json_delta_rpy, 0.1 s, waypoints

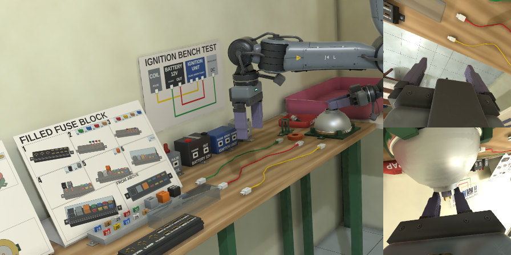R 281 -326 110, 91 36 -21, -36 93 0, 34. L 337 318 196, 0 0 -100, 0 -100 0, 94. Base. Camera -175 1475 547, 50 -83 -25, -87 -49 -11

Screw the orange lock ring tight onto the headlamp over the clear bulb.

{"right": {"position": {"x": -11.4, "y": -3.8, "z": 12.1}, "rotation": {"roll": -0.1, "pitch": 0.1, "yaw": 0.4}}, "left": {"position": {"x": -0.1, "y": 0.0, "z": 0.0}}, "base": {"forward": 0.1, "left": -0.1, "turn_left": 0.0}}
